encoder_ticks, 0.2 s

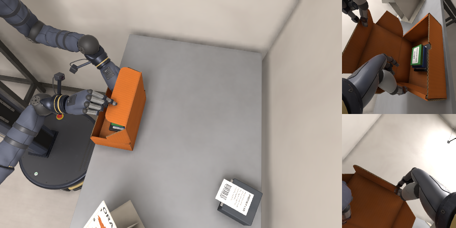R joints 20 22 -67 114 -67 -64 87, 507 -4 1051, 87 14 -47, 47 0 88, 0, tips 15 41 124, 16 54 125, 6 45 63, -10 43 56, -22 42 51. L joints -1 13 -14 115 25 -59 -43, 492 125 901, 41 8 -91, -57 80 -18, 46, tips 12 -5 124, 15 -90 125, 6 -43 74, -10 -40 66, -21 -39 60. Torso joints 800. Base. Camera 739 -309 1732, -5 41 -91, 98 18 2
2277,2303,1285,3350,1281,1316,3033,0,15,41,124,16,54,125,6,45,63,-10,43,56,-22,42,51,2034,2196,1890,3353,2334,1373,1561,46,12,-5,124,15,-90,125,6,-43,74,-10,-40,66,-21,-39,60,800,0,0,2048

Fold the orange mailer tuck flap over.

2280,2301,1291,3358,1307,1317,3014,0,18,59,116,20,34,117,6,45,63,-10,43,56,-22,42,51,2031,2199,1892,3338,2351,1392,1551,44,19,-7,124,15,-90,125,6,-43,73,-10,-40,65,-21,-39,59,799,0,0,2048
